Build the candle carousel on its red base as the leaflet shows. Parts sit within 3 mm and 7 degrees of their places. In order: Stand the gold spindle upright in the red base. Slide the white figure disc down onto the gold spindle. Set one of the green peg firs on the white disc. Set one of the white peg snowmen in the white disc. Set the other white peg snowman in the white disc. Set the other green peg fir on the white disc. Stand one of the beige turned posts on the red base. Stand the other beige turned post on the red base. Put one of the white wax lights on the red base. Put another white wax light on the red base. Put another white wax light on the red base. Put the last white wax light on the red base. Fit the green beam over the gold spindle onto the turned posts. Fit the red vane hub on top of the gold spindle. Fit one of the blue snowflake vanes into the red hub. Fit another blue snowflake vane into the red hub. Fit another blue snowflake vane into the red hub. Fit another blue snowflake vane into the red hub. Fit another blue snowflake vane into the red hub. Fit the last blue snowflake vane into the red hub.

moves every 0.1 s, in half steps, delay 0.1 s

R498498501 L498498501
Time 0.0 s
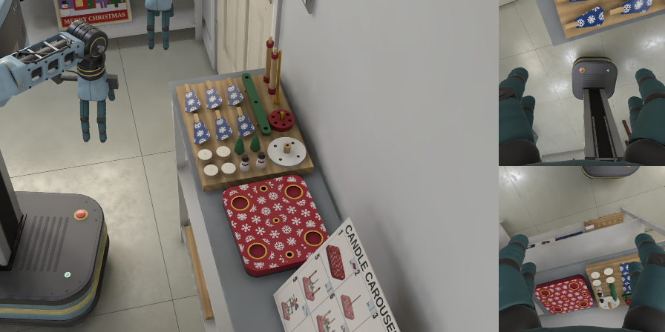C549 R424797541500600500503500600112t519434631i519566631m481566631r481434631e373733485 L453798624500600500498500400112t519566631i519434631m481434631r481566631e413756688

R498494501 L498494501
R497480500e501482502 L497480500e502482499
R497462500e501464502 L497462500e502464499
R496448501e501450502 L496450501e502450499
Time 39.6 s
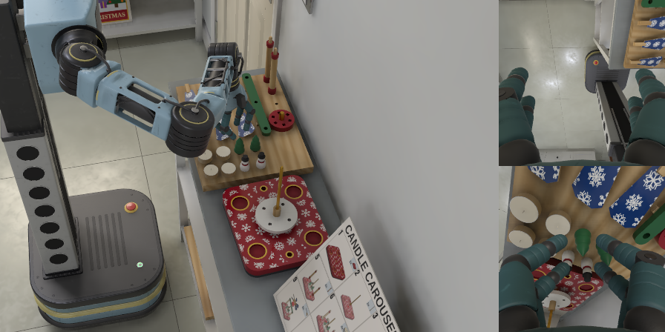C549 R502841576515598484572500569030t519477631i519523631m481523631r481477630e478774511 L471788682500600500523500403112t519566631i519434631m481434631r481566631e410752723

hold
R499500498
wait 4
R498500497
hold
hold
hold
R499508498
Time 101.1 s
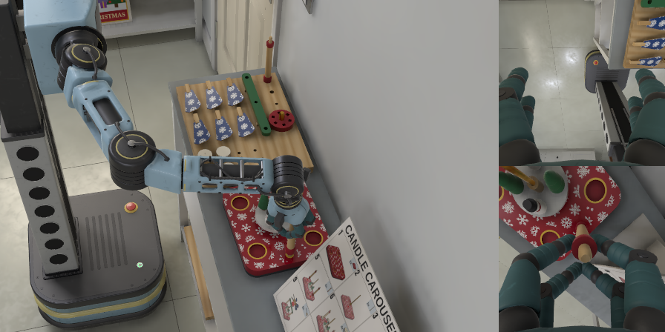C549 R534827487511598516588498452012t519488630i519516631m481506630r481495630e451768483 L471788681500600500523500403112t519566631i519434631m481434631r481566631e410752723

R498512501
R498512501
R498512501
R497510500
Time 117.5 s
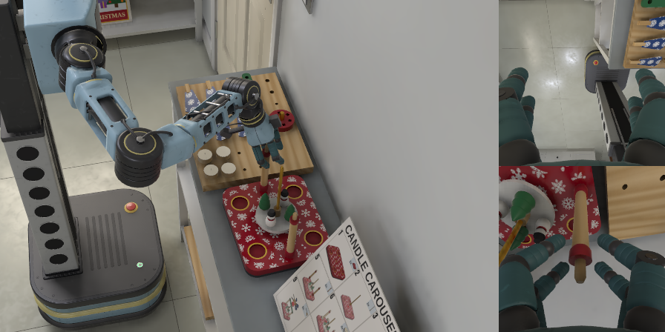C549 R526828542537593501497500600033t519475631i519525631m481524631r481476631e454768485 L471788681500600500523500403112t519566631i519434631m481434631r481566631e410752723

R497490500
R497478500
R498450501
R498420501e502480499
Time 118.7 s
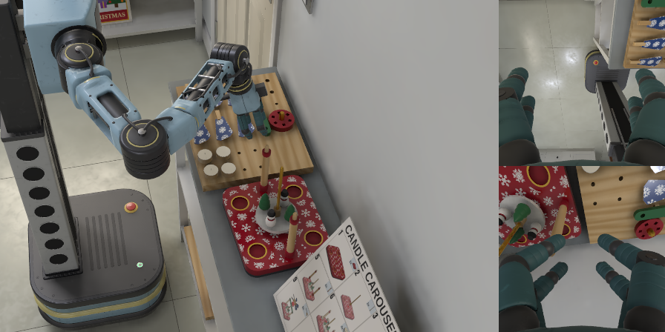C549 R513814554527596502492501600034t519475631i519525631m481525631r481475631e458764487 L471788681500600500523500403112t519566631i519434631m481434631r481566631e410752723

R410582583497482532500
R427602566496482531500
R450618543498484527500
R469624526497488522500
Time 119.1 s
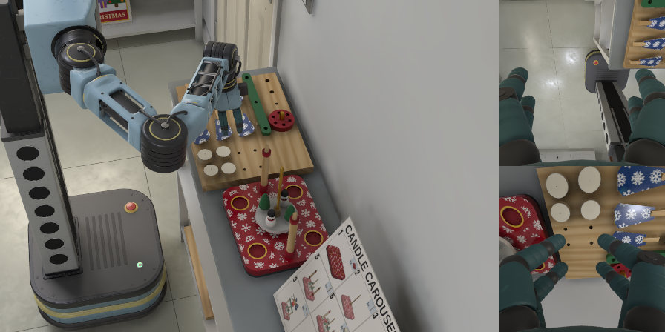C549 R498829567510600501481501598034t519475631i519525631m481525631r481475631e466768494 L471788682500600500523500403112t519566631i519434631m481434631r481566631e410752723

R482608513498490517500
R492582506
R497550502
R497524500e505502506
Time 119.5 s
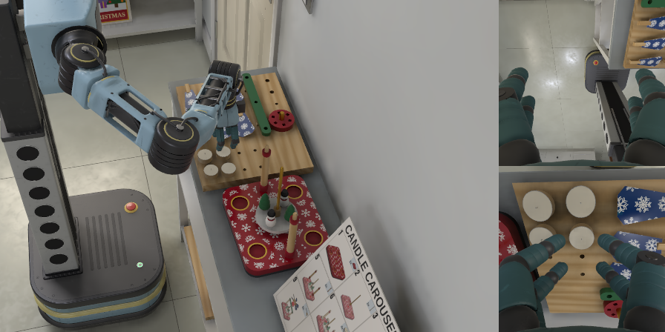C549 R496846570500600500476500597034t519475631i519525631m481525631r481475631e470775499 L471788682500600500523500403112t519566631i519434631m481434631r481566631e410752723

hold
R499500498500500500500
hold
hold
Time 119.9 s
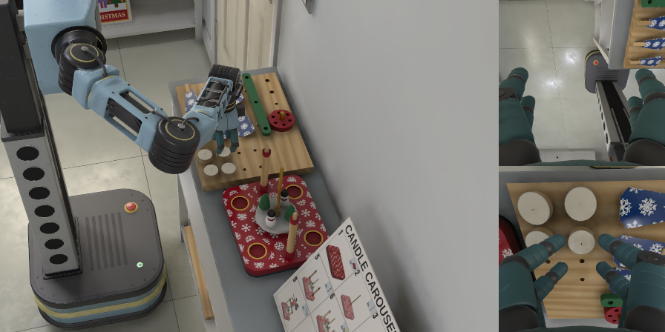C549 R495848570500600500476500597034t519475631i519525631m481525631r481475631e470775500 L471788682500600500523500403112t519566631i519434631m481434631r481566631e410752723

R497508500
R497518500
R496530498502498499500
R498538497
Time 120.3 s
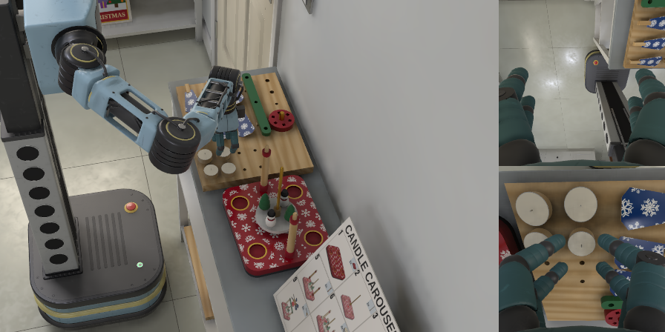C549 R495850570500600500476500597034t519475631i519525631m481525631r481475631e471775500 L471788682500600500523500403112t519566631i519434631m481434631r481566631e410752723

R498538497
R499530498500500500500
R497518500
hold
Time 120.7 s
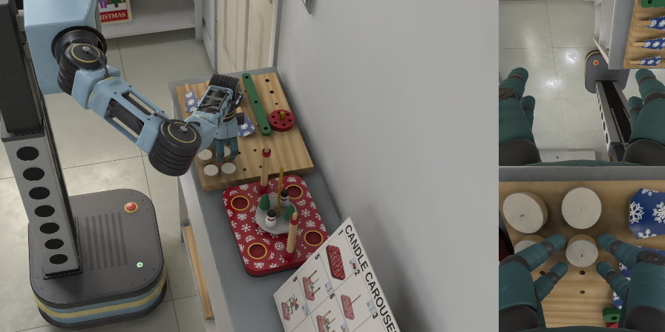C549 R495856570500600500475500597034t519475631i519525631m481525631r481475631e470778501 L471788682500600500523500403112t519566631i519434631m481434631r481566631e410752723

hold
hold
Rt500505500i500495500m500495500r500504500
hold
Rt500505500i500495500m500495500r500504500
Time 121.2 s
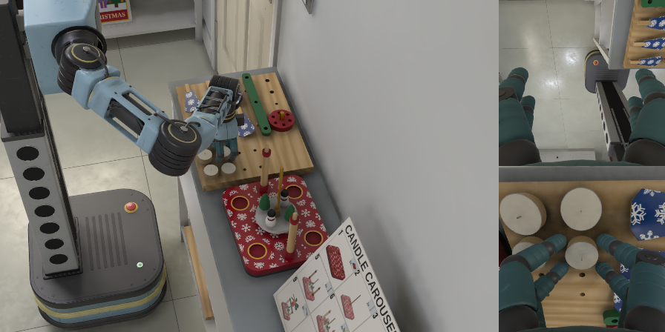C549 R495856570500600500475500597030t519477631i519523631m481523631r481476631e471778501 L471788682500600500523500403112t519566631i519434631m481434631r481566631e410752723

Rt500505500i500495500m500495500r500504500
Rt500505500i500495500m500495500r500504500
Rt500505500i500495500m500495500r500504500
Rt500501500i500495500m500498500r500504500
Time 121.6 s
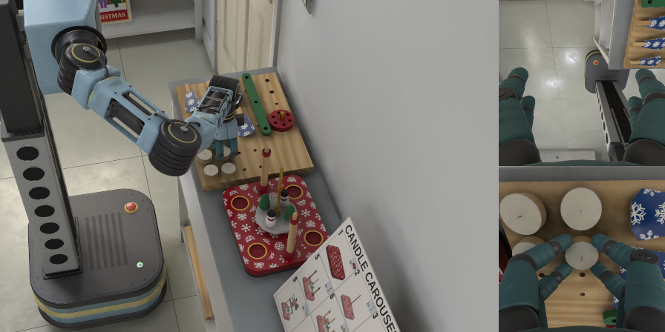C549 R495856570500600500475500597018t519483631i519517631m481518631r481481631e471778501 L471788682500600500523500403112t519566631i519434631m481434631r481566631e410752723

Rt500499500i500500499m500500499r500504501
Rt500503499i500496498m500495498r500503499
Rt500507498i500492497m500490497r500507498
Rm500492498r500505498
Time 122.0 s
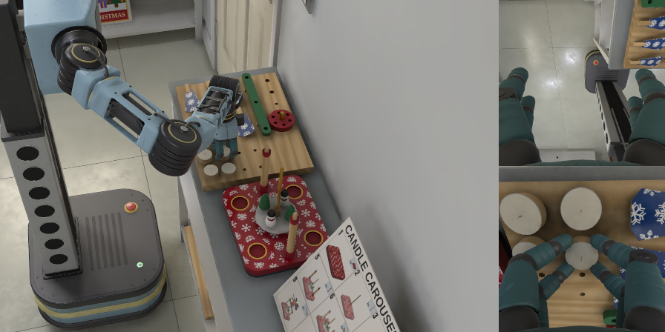C549 R495856570500600500475500597017t519484631i519516631m481517631r481483631e471778501 L471788682500600500523500403112t519566631i519434631m481434631r481566631e410752723

Rt500505498i500493498r500506498
hold
hold
R499490498m500493498
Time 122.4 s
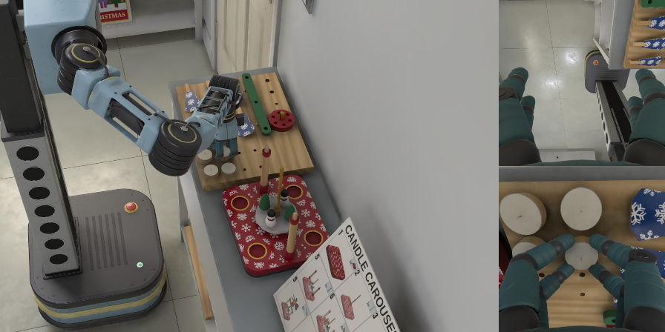C549 R495856570500600500475500597015t519485631i519515631m481516631r481483631e471778501 L471788682500600500523500403112t519566631i519434631m481434631r481566631e410752723

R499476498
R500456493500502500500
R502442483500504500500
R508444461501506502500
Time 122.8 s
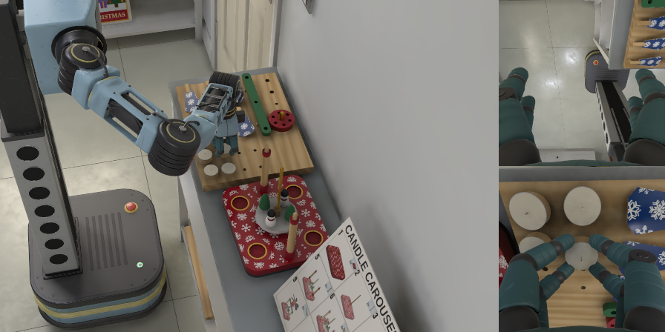C549 R496852569500600500476500597015t519485631i519515631m481516631r481483631e470777500 L471788682500600500523500403112t519566631i519434631m481434631r481566631e410752723

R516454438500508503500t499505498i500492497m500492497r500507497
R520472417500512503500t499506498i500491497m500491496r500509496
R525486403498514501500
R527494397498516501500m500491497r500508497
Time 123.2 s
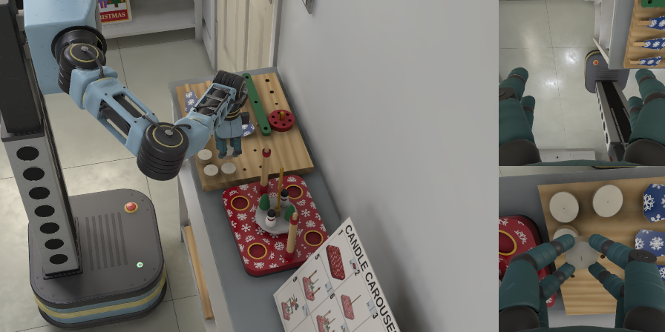C549 R498845559499600500481499598012t519486630i519514630m481514630r481485630e465773494 L471788682500600500523500403112t519566631i519434631m481434631r481566631e410752723

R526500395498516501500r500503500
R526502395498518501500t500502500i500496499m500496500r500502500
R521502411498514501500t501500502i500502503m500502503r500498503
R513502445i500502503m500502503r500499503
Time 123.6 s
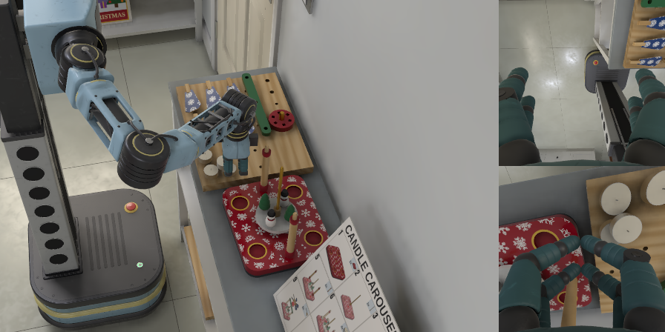C549 R503845542498600500491500600000t518491629i519506628m481506628r481491628e456771486 L471788681500600500523500403112t519566631i519434631m481434631r481566631e410752723

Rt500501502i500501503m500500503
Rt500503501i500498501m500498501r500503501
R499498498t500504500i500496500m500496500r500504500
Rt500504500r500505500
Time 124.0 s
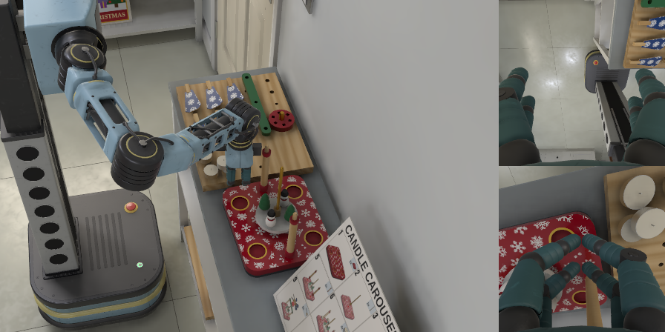C549 R505845537498600500493500600000t519492631i519507631m481507631r481491631e453770485 L471788681500600500523500403112t519566631i519434631m481434631r481566631e410752723

R497498500t500503499i500497499m500497499r500503499
R497496500i500496498m500496498r500503498
R497484502500498500500t500496499i500503499m500503499r500497499
R494472509500496500500t500486500i500513500m500513500r500488500
R488462527500494500500t500482500i500518500m500519500r500483500
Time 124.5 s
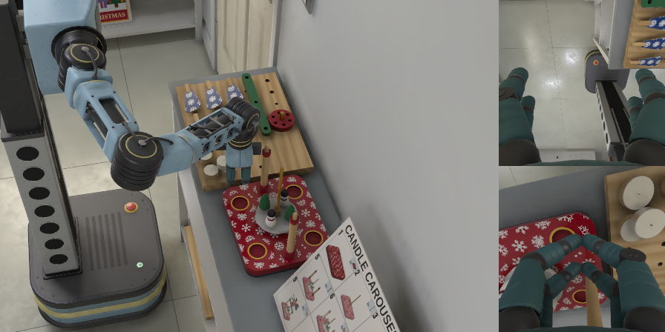C549 R504844537498600500492500600000t519491631i519508631m481507631r481491631e453770484 L471788681500600500523500403112t519566631i519434631m481434631r481566631e410752723

R479464549500490497500
R468472577500482497500
R460486593500478497500m500504500
R462502592502480499500
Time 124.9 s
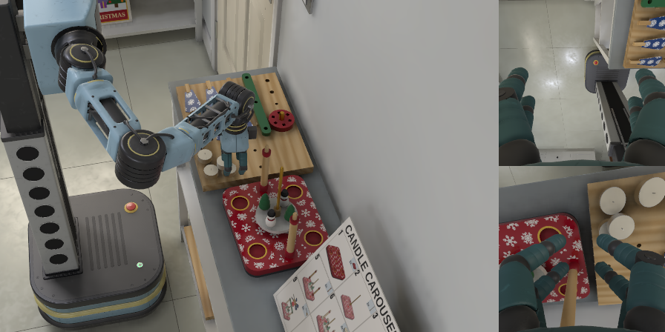C549 R501838546499600499485500599033t519475631i519524631m481524631r481476631e455770486 L471788681500600500523500403112t519566631i519434631m481434631r481566631e410752723

R467518575502484499500
R478528547502490499500
R485530524502494499500
R493520508
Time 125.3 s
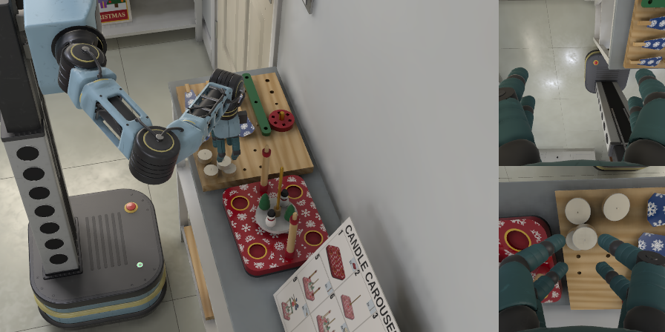C549 R496841557500600500477500597034t519475631i519525631m481525631r481475631e461772490 L471788682500600500523500403112t519566631i519434631m481434631r481566631e410752723

R497510502500498500500
hold
hold
hold
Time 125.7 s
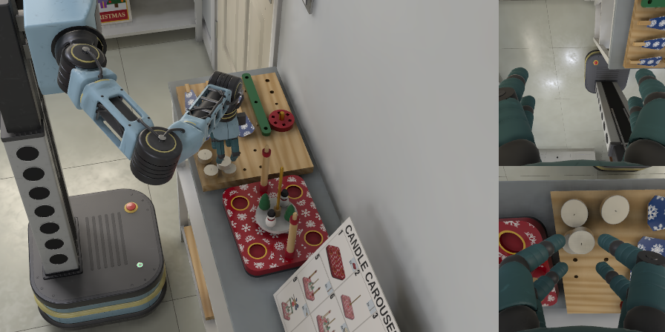C549 R496843558500600500476500597034t519475631i519525631m481525631r481475631e462773491 L471788681500600500523500403112t519566631i519434631m481434631r481566631e410752723

R497508500
R497518500
R499534498
R499542498502500499500
